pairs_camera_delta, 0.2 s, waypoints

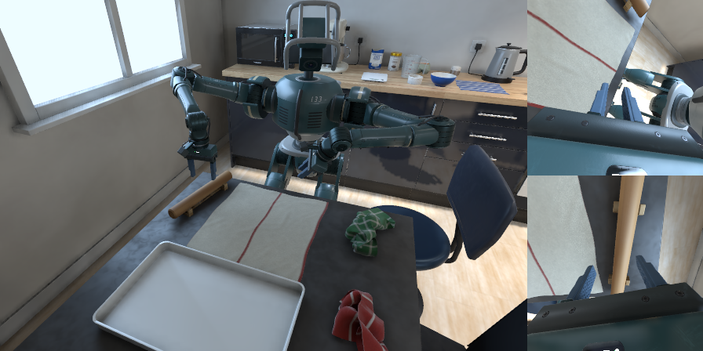R -224 -3 1084, -1 85 52, -96 -14 22, 72. L 138 -14 1050, -46 46 76, 16 -80 58, 25. Base. Camera 705, 0 -84 -54

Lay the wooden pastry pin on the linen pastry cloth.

R: position x=-12 y=+7 z=+17 rotation rx=+0.7 ry=+9.4 rz=+5.7 | L: position x=+32 y=+38 z=+2 rotation rx=-15.8 ry=+15.8 rz=-5.2 | base forward=-1 left=+0 turn_left=+0.0
